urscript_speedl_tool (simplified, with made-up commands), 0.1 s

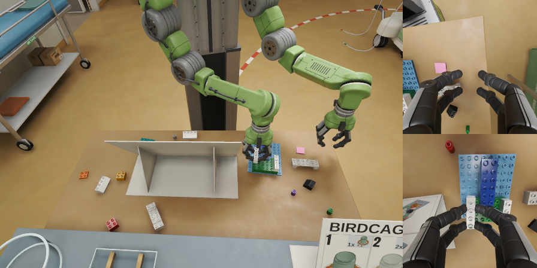R 156 734 566, 0 100 1, 99 0 -17, 9, tips 19 -10 146, 18 15 145, -18 13 145, -18 -12 145. L 437 717 604, 0 100 0, 97 0 -24, 28, tips 18 22 147, 18 -22 147, -18 -22 147, -18 22 146. Base. Camera 802, -5 73 68, 100 7 0

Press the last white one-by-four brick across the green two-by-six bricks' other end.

right: speedl(in_tool([-0.028, 0.000, 0.040, 0.00, 0.00, 0.00]), a=5)
right: rq_move(255)
right: set_thumb([0.000, 0.000, 0.000])
right: set_index([0.000, 0.000, 0.000])
right: set_middle([0.000, 0.000, 0.000])
right: set_ring([0.000, 0.000, 0.000])
left: speedl(in_tool([0.000, 0.000, 0.000, 0.00, 0.00, 0.00]), a=5)
left: rq_move(197)
left: set_thumb([0.000, 0.000, 0.000])
left: set_index([0.000, 0.000, 0.000])
left: set_middle([0.000, 0.000, 0.000])
left: set_ring([0.000, 0.000, 0.000])
set_base([0.000, 0.000, 0.00])
